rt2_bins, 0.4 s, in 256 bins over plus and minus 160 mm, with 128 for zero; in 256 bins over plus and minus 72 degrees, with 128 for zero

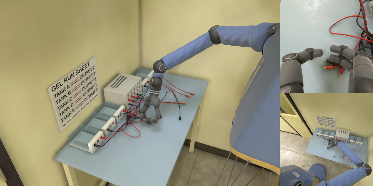R 668 -137 47, -8 53 -84, 99 -9 -15, 17, tips 0 -21 159, 15 19 160, -15 19 160. Base. Camera 136 843 1016, 43 -71 -55, -86 -51 -2

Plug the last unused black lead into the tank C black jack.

0 118 112 118 128 128 128 226 128 128 128 128 128 128 128 128 128 128 128 128
